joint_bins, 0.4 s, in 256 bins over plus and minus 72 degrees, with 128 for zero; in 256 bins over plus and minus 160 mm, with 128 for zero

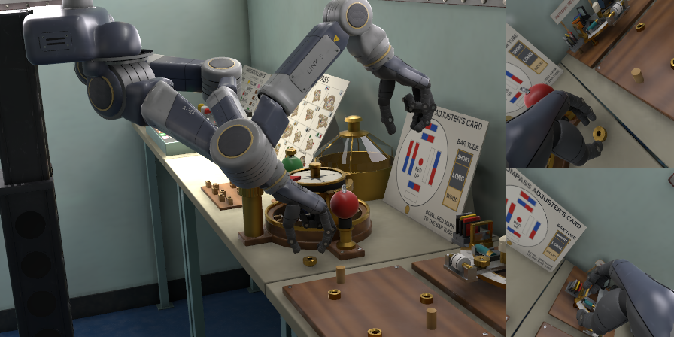R joints 53 75 -44 81 55 -94 8, 573 -373 285, 0 0 -100, 100 0 0, 34, tips 15 22 124, 24 71 125, 6 72 125, -10 40 66, -21 39 59. L joints -36 80 -104 54 51 -69 91, 409 -282 43, 0 0 -100, -97 25 0, 33, tips 15 -23 124, 23 -71 125, 7 -71 125, -10 -40 66, -22 -39 60. Torso joints 613. Base. Camera -53 -1599 588, 25 93 -26, 96 -28 -6

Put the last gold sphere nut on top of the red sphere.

128 128 128 128 128 128 128 91 128 128 128 128 128 128 128 128 128 128 128 128 128 128 128 127 124 127 124 125 131 129 87 128 128 128 128 128 128 128 128 128 128 128 128 128 128 128 128 128 128 128
